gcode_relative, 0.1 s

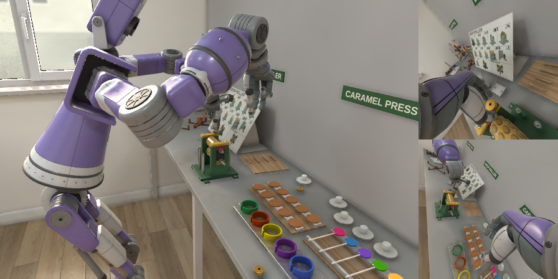R 422 -348 394, 1 -1 -100, 76 64 0, 37, tips 15 21 124, 23 73 125, 6 73 125, -10 40 66. L 493 113 181, 0 -1 -100, -44 -90 1, 34, tips 15 -23 124, 23 -71 126, 6 -71 126, -10 -40 66. Base. Camera 29 -1044 592, 33 88 -35, 94 -35 1

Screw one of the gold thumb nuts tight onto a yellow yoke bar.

T1 G91 G1 X0.0 Y0.0 Z0.0 A0.0 B0.0 C0.0 S37.5
T2 G91 G1 X0.1 Y-0.2 Z-1.3 A0.0 B-0.3 C4.8 S33.3
